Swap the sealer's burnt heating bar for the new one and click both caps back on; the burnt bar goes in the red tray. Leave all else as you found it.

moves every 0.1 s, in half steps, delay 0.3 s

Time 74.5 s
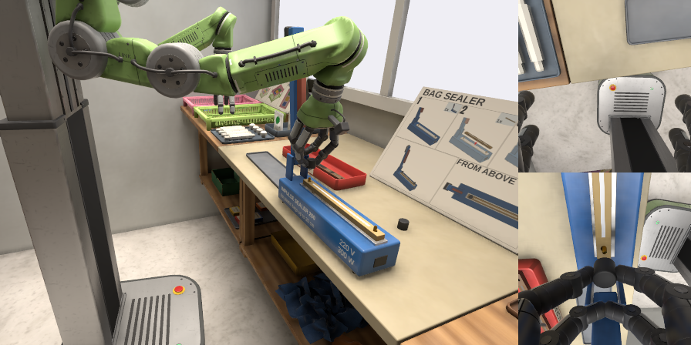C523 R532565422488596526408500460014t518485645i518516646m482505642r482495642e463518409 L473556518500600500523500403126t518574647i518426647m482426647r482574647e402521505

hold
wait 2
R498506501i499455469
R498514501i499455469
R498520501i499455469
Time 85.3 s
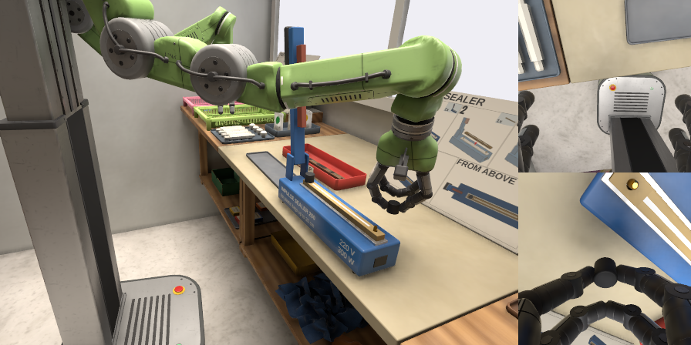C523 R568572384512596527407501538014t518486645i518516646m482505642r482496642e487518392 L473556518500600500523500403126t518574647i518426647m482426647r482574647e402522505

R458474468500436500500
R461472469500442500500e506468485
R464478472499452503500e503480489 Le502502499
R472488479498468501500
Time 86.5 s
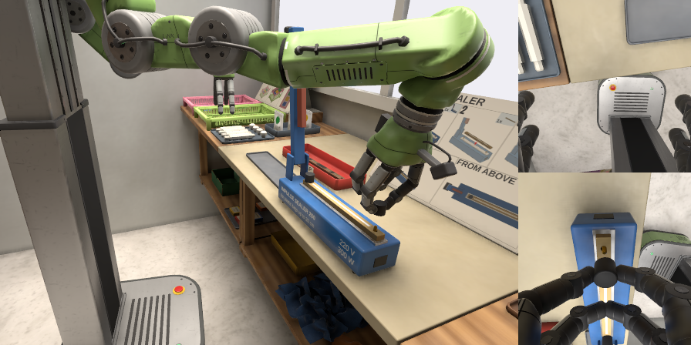C523 R553565371489596527408500461014t518486645i518516646m482505642r482496642e489505385 L473556518500600500523500403126t518574647i518426647m482426647r482574647e402522505

R497506504500498500500
R497516504
R498520501
R498518501
R498516501
R497514504
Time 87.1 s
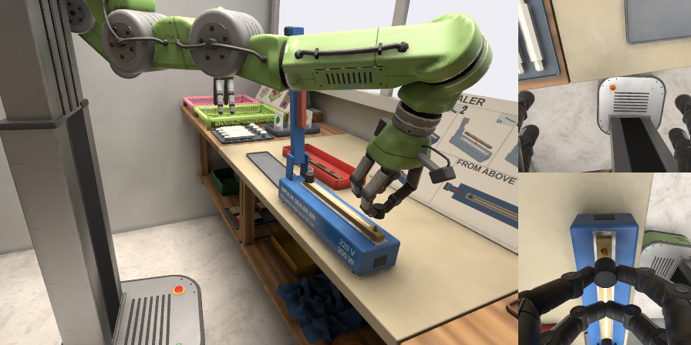C523 R553567371488596527408500460014t518486645i518516646m482505642r482496642e489506385 L473556518500600500523500403126t518574647i518426647m482426647r482574647e402522505

R496510502500500500500
R496510502
R498510501
R498510501
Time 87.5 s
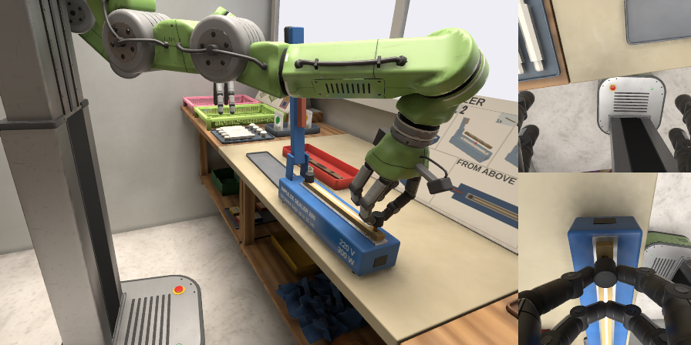C523 R554571371488596527408500460014t518486645i518516646m482505642r482496642e490507385 L473556518500600500523500403126t518574647i518426647m482426647r482574647e402522505

R496512502
R496512502
R496512505
R496514505
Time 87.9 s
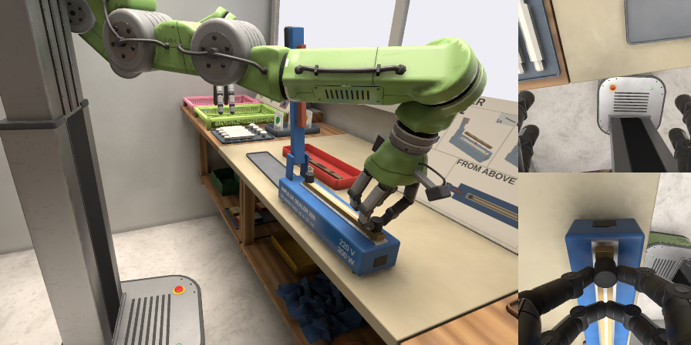C523 R553574371488596527408500460014t518486645i518516646m482505642r482496642e490509385 L473556518500600500523500403126t518574647i518426647m482426647r482574647e402522505

Rt501532481i499453467
Rt501531482i499454468
R496504502
R496498502
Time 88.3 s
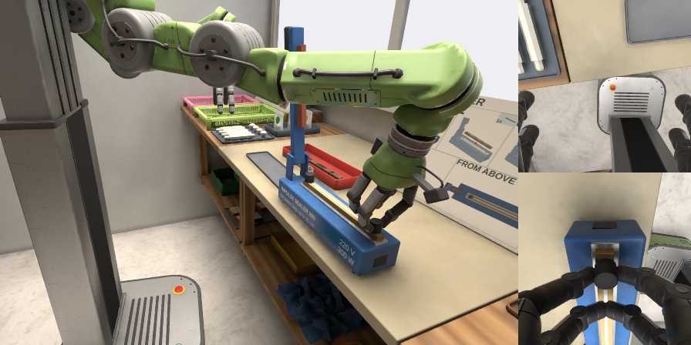C523 R553575372489596526408500460014t518487645i518517646m482505642r482496642e490510385 L472556518500600500523500403126t518574647i518426647m482426647r482574647e402522505

R498494501
R498490501
R498490501
hold
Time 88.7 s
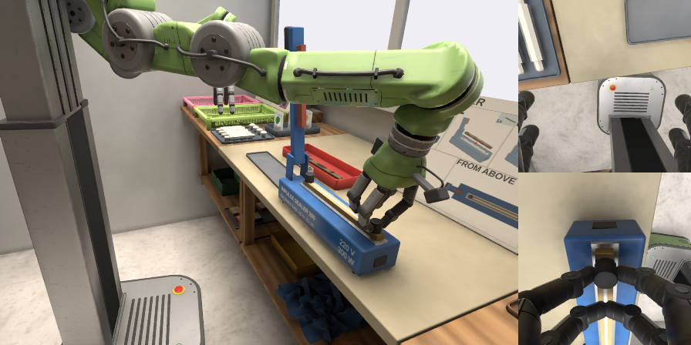C523 R553574372488596526408500460014t519486645i518516646m482505642r482496642e490509385 L473556518500600500523500403126t518574647i518426647m482426647r482574647e402522505

R498492501
Rt500532481i499454467
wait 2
R498496501t500517492i499473487m500481489r500519489
R498498501t500499500i500499500m500499500r500501500
Ri500501500m500501500r500499500
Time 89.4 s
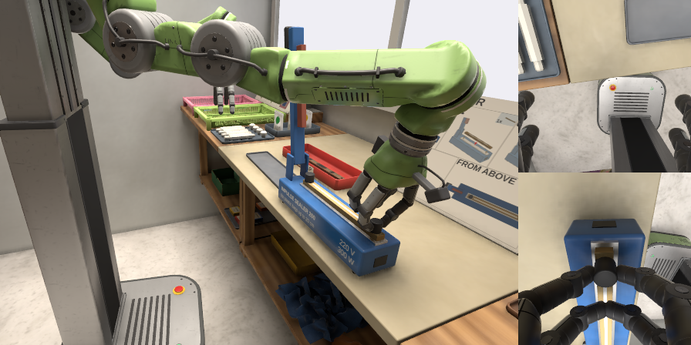C523 R553574371488595527408500460014t519486646i518516646m482505642r482496642e490509385 L473556518500600500523500403126t518574647i518426647m482426647r482574647e402522505

Rt500499500i500501500m500501500r500499500
Rt500499499i500501499m500501499r500499499
R498498501t500498500i500501500m500501500r500498500
R499486498t500491501i500508500m500512502r500487502
R499472494t500487501i500515500m500519503r500480503
R501456488i500511500m500518503r500481503
